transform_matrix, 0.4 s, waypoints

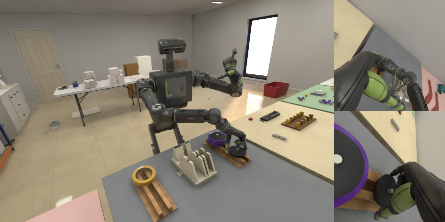R 617 90 50, 36 -4 -93, 13 99 0, 66, tips 15 -9 124, 15 100 125, 6 43 75, -10 40 66, -22 39 59. L 420 187 348, 34 -90 -28, -81 -43 39, 96, tips 15 12 123, 21 -106 124, 4 -106 125, -13 -107 122, -28 -104 102. Base. Camera 1112 -463 580, -86 33 -39, 38 92 -7
right matrix: -0.924 0.126 0.362 0.617 0.118 0.992 -0.043 0.090 -0.364 0.003 -0.931 0.050; gripper: 0.066; thumb: 0.015 -0.009 0.124; index: 0.015 0.100 0.125; middle: 0.006 0.043 0.075; ring: -0.010 0.040 0.066; little: -0.022 0.039 0.059
left matrix: 0.475 -0.813 0.336 0.420 -0.099 -0.429 -0.898 0.187 0.874 0.393 -0.285 0.348; gripper: 0.096; thumb: 0.015 0.012 0.123; index: 0.021 -0.106 0.124; middle: 0.004 -0.106 0.125; ring: -0.013 -0.107 0.122; little: -0.028 -0.104 0.102
base: 0.000 0.000 0.000

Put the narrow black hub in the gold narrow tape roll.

right matrix: -0.924 0.126 0.362 0.617 0.119 0.992 -0.043 0.090 -0.364 0.003 -0.931 0.050; gripper: 0.040; thumb: 0.015 0.002 0.124; index: 0.015 0.088 0.126; middle: 0.006 0.043 0.074; ring: -0.010 0.040 0.065
left matrix: 0.474 -0.814 0.336 0.420 -0.100 -0.429 -0.898 0.187 0.875 0.392 -0.285 0.348
